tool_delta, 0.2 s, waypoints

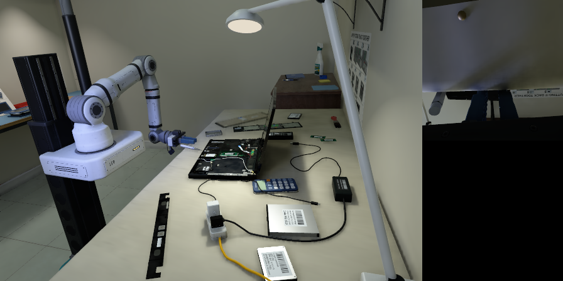R -136 494 1337, 91 6 -40, 40 0 92, 14. Base. Camera 505, -3 35 94, 100 9 0

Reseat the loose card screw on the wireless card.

R500499501500501500499 B500500500
